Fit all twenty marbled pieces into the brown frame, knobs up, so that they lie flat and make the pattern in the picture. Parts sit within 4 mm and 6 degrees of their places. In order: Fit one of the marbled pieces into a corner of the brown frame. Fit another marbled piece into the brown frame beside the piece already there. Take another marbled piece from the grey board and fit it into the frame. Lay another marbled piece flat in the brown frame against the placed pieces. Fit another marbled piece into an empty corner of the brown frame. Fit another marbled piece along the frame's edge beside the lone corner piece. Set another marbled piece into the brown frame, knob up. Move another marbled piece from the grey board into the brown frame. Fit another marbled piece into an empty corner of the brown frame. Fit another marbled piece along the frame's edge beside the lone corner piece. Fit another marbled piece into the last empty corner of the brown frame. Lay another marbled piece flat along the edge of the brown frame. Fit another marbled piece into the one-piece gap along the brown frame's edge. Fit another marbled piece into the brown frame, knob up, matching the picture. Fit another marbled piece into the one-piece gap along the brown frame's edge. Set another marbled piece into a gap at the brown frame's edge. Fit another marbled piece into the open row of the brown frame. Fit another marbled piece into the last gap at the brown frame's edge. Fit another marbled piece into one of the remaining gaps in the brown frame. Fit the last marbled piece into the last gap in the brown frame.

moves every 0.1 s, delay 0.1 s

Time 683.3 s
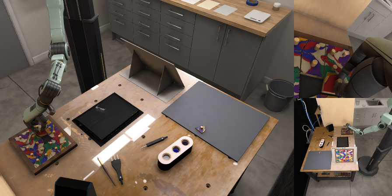C544 R360746444500600500404500472001t519540648i522569650m508552587r487549577e375693542

hold
hold
hold
R501500501499500501500
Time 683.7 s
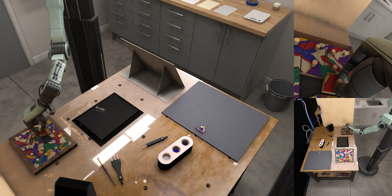C544 R360746444500600500404500472001t519540648i522569650m508552587r487549577e375693542

R501501501498499502500
R500505500
R500508500
R499507501
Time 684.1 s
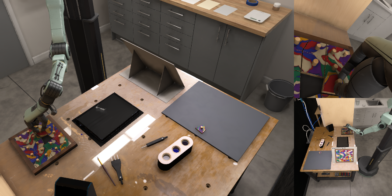C544 R360748444498600498404497471001t519540648i522569650m508552587r487549577e375694543

R498505502
R499503502
hold
R500500500
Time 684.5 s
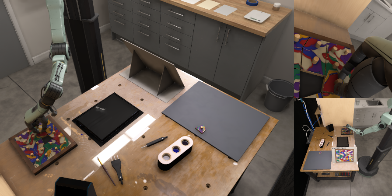C544 R360749445498600498404497471001t520540648i522569650m508552587r487549577e375694544

hold
hold
hold
R500501500i500499500
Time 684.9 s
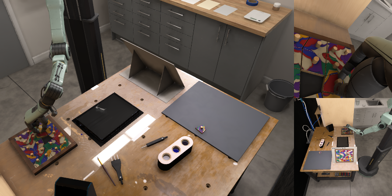C544 R360749445498600498404498471001t519540648i522569650m508552587r487549577e375694543

Rt499500500i500499500
Rt500499500i500501500
hold
Rt501498500i500502500
Rt500498500
Rt500494500i499506500
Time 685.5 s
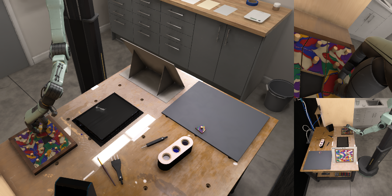C544 R360750445498600498404498471004t520539648i522570650m508552587r487549577e375694543

R500499500t500491500i499510500m500500501r500500501
R500491500t500491501i499510500m500500502r500500502
R501481500t500495501
R508474500500497500500t500499500i499503500
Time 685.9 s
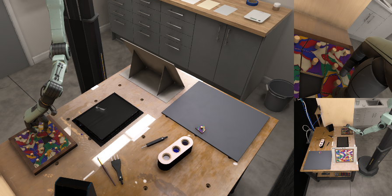C544 R360745444498600498404497471018t519529649i521580650m508552589r487549579e375694543

R518472498500494500500t500502500m500500501r500500501
R535476497501489500500
R550481497501485500500t500501500
R558486498500483500500
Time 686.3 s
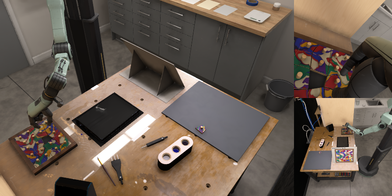C544 R375735444498600498410498456017t519531649i520581650m508552590r487549580e381694544

R560489499500482499500
R559491502501482499500
R558491505501482500500
R559492507500482499500
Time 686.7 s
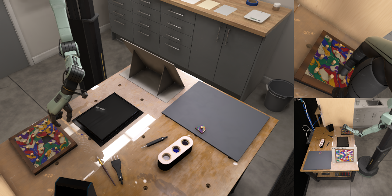C544 R402730444499600499426498433017t519531649i520581650m508552590r487549580e390693546

R559493509500482499500
R559494512500482499500
R558494514500482499500
R557494516500482499500
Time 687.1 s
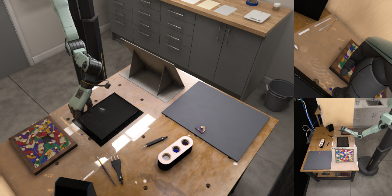C544 R428727449499600499447498415017t519531649i520581650m508552590r487549580e399693550

R556495519501482499500
R556496521501482500500
R555496523500482500500
R554496525500483499500
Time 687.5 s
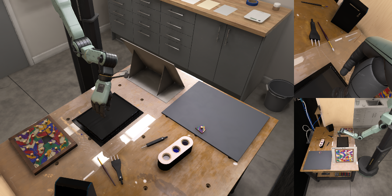C544 R454725459499600499473499404017t519531649i520581650m508552590r487549580e408692555

R553496527501483499500
R552496529501483499500
R549497529500483499500
R539497525500486499500
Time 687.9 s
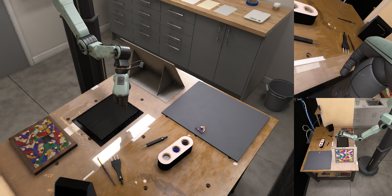C544 R477724471500600499500499400017t519531649i520581650m508552590r487549580e415691560

R527498519501491500500
R513499510501495499500
R503499502
R499500499
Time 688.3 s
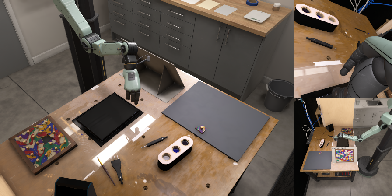C544 R485723477500600500509500400017t519531649i520581650m508552590r487549580e417691562

hold
hold
B498500498
B495500495
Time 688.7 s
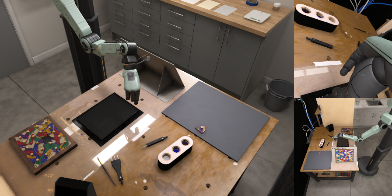C544 R485723476500600500508500400017t519531649i520581650m508552590r487549580e417691562

B491500491
B487500487
B483500483
B480500479
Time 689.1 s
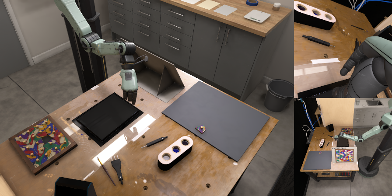C544 R480723477500600500505500400017t519531649i520581650m508552590r487549580e416691566

R499499500 B476501475
B472501472
B469501470
B466501467
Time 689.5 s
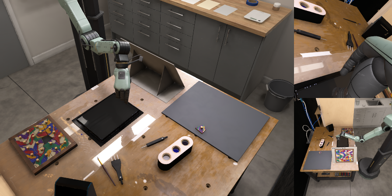C544 R470723480500600500496500400017t519531649i520581650m508552590r487549580e414691573

B463501463
B460501460
R500500500 B457502456
B454502453
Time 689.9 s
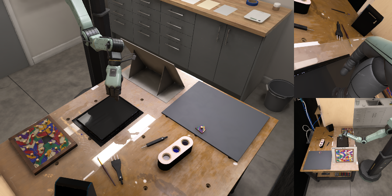C544 R457723485500600500483500401017t519531649i520581650m508552590r487549580e413691585

B451502452
B449502449
R500500500 B447503445
B444503443
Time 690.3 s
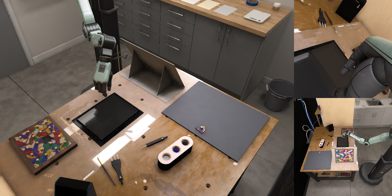C544 R440723494500600500468500405017t519531649i520581650m508552590r487549580e414691600

B442503444
B441503442
B439504439
B438504437
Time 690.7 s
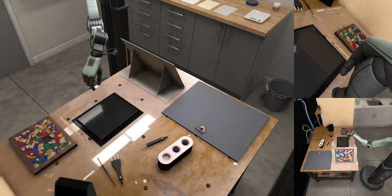C544 R424723508500600500451500413017t519531649i520581650m508552590r487549580e417691617

B437504437
R500500500 B436504437
B435504436
B434504435
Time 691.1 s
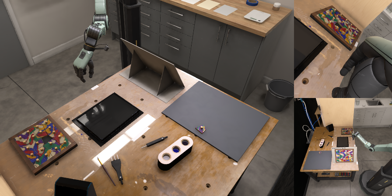C544 R409723526501600500434500425017t519531649i520581650m508552590r487549580e425691634

B434505434
B434505434
B434505436
B435504437
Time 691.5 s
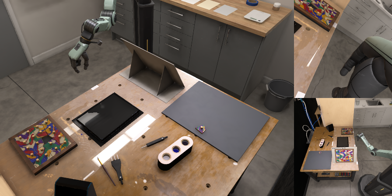C544 R398723547501600500420500440017t519531649i520581650m508552590r487549580e436691650

B435504437
B436505436
B437505436
B439504441
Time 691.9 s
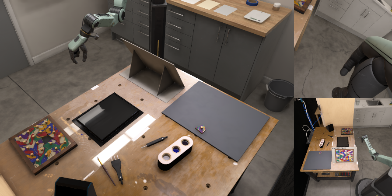C544 R392723570500600500409500458017t519531649i520581650m508552590r487549580e450691663

B440504443
B441504442
B443504445
B445503448
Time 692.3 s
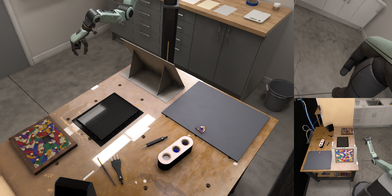C544 R390723592500600500403500476017t519531649i520581650m508552590r487549580e465691672

B447503451
R500500499 B450503452
B453503455
B455502459
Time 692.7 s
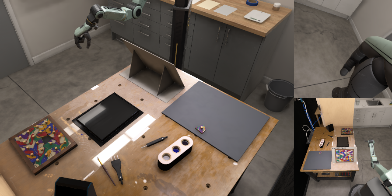C544 R392723610500600500400500492017t519531649i520581650m508552590r487549580e478691677

B458502462
R500500499 B461502463
B464502467
B467501472
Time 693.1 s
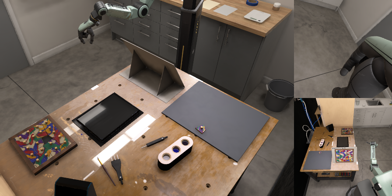C544 R396723625500600500400500505017t519531649i520581650m508552590r487549580e490691680

R500501500 B470501476
B473501478
R500500500 B477501481
R500500499 B481500485
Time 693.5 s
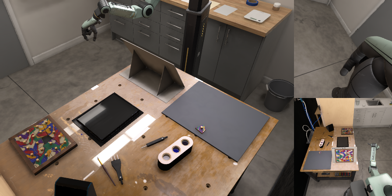C544 R400723633500600500401500513017t519531649i520581650m508552590r487549580e498691680

B485500488
B488500489
B491500492
B495500495
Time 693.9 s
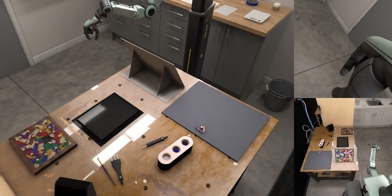C544 R402723635500600500401500516017t519531649i520581650m508552590r487549580e502691680

hold
hold
B500500500
B498500499
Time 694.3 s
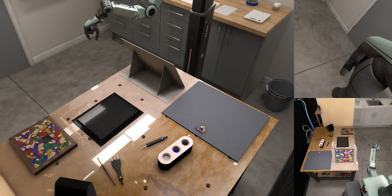C544 R402723635500600500401500516017t519531649i520581650m508552590r487549580e502691679

B493500496
B486500494
B480500493
B475500491
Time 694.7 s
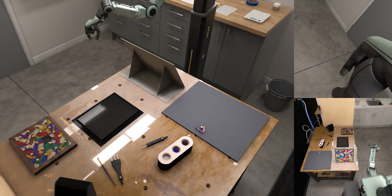C544 R405723637500600500402500519017t519531649i520581650m508552590r487549580e506691678

B470500489
B465500487
B460500484
B455500480
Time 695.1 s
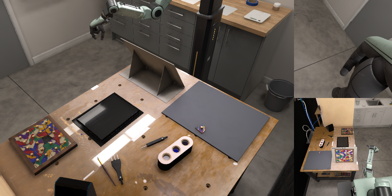C544 R415723636500600500403500523017t519531649i520581650m508552590r487549580e518691673

R501499500 B451501477
B447501475
B444501475
B441501474
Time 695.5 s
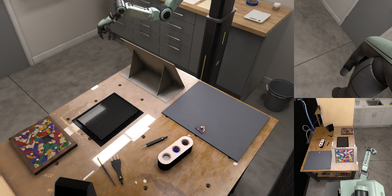C544 R430723636500600500405500530017t519531649i520581650m508552590r487549580e535691665

B439501472
B438501470
B437502469
R500500501 B437502470
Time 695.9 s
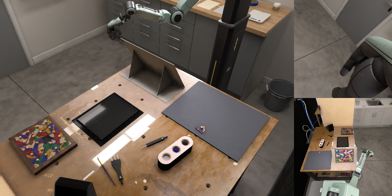C544 R447723634500600500408500539017t519531649i520581650m508552590r487549580e554691653

B437502472
B438502472
B439502472
B441501473
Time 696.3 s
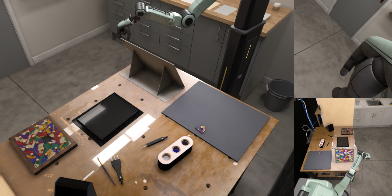C544 R464723631500600500412500547017t519531649i520581650m508552590r487549580e572691640

B443501474
B446501474
B449501476
B453501478
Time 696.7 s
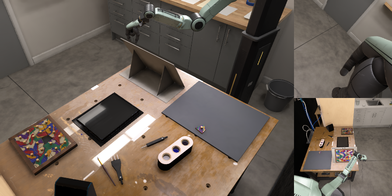C544 R478723626500600500416500554017t519531649i520581650m508552590r487549580e587691627

B458501480
B463501483
R499501500 B467501485
B472501488
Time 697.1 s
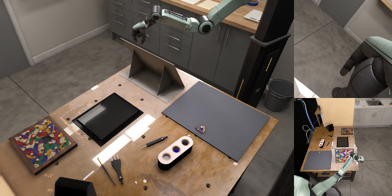C544 R488723623500600500419500559017t519531649i520581650m508552590r487549580e597691617

B478501491
B484500494
B490500496
hold
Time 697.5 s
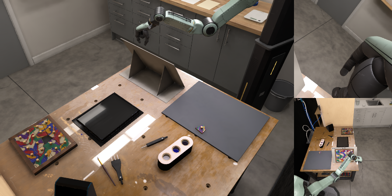C544 R493723619500600500420500560017t519531649i520581650m508552590r487549580e601691612

hold
hold
hold
hold
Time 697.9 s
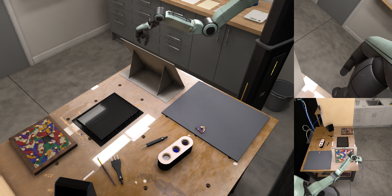C544 R492723620500600500420500561017t519531649i520581650m508552590r487549580e601691612

hold
hold
R506498489500497500500
R513496474500494500500
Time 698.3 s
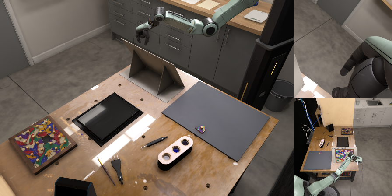C544 R493723619500600500419500559017t519531649i520582650m508552590r487549580e602692612

R520495460500492500500
R527493450500490500500
R531493447500488500500
R532493449500487499500
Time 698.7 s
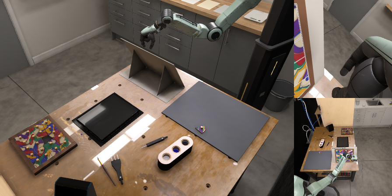C544 R504720598499600500411499546017t519531649i520582650m508552590r487549580e611698605

R533493450500487499500
R535493450500488499500
R538494451499488499500
R539494452499487499500
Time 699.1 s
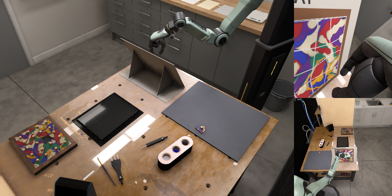C544 R520717576499600500404499528017t519531649i520582650m508552590r487549580e620704598

R539494453500486499500
R540494454500487499500
R541495455500487499500
R542496455500486498500
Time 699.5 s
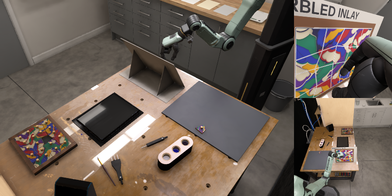C544 R538714555499600500400499508017t519531649i520582650m508552590r487549580e629707592

R541497454499485499500
R540499453499485499500
R538501452500485499500
R535503450500484499500
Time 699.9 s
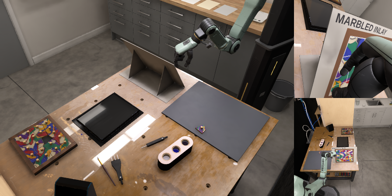C544 R556714534499600500401499485017t519531649i520582650m508552590r487549580e637709587

R531506447499484499500
R526509445499484499500
R520512443499484499500
R514515442499484500500
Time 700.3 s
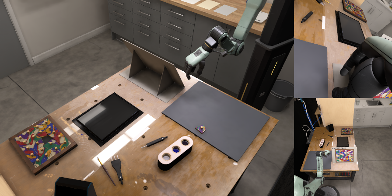C544 R568718509500600501408500461017t519531649i520582650m508552590r487549580e641708579

R509517442499484500500
R506518442499485500500
R504520442499485500500
R503521443499485500500
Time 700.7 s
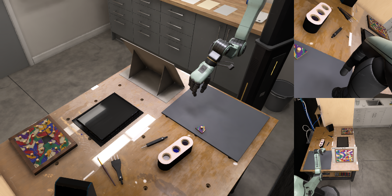C544 R571726483500600502420501440017t519531649i520582650m508552590r487549580e639701569

R502520447498486500500
R502519452498488501500
R501519458498489501500
R501518462498490500500
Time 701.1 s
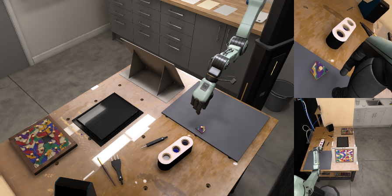C544 R572735462500600502433501426017t519531649i520582650m508552590r487549580e635692558

R500518469498492500500
R500519480498495501500
R500517490498498501500
R499509497
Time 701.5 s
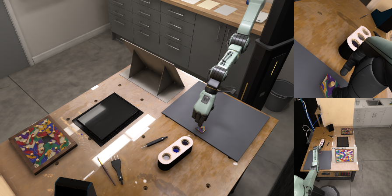C544 R573743452500600501440501420017t519531649i520582650m508552590r487549580e633684551

R499502500
hold
R500500500500500500500
hold
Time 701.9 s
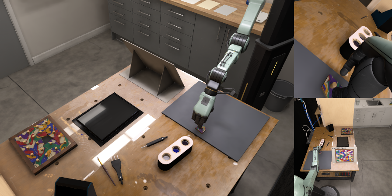C544 R573744452500600500440500420017t519531649i520582650m508552590r487549580e633684552

hold
hold
R500506501t500501500i500498500
R500512501t500505500i501495500
R500513500i501494500
